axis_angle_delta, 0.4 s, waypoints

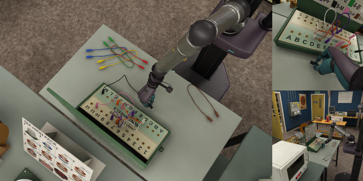R 574 -101 853, 6 25 -97, 97 -25 0, 1, tips 16 35 125, 16 57 126, 7 45 62, -10 43 56, -22 42 51. Base. Camera 910 75 2192, -25 -20 -95, -61 80 -1

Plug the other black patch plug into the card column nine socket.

position: 0.0 0.0 -1.8; rotation: -0.74 -0.64 -0.23 0.2; gripper: 0.1; thumb: 0.1 0.7 -0.2; index: 0.1 -0.7 -0.2; middle: 0.0 0.0 0.0; ring: 0.0 0.0 0.0; little: 0.0 0.0 0.0
base: 0.0 0.0 0.0
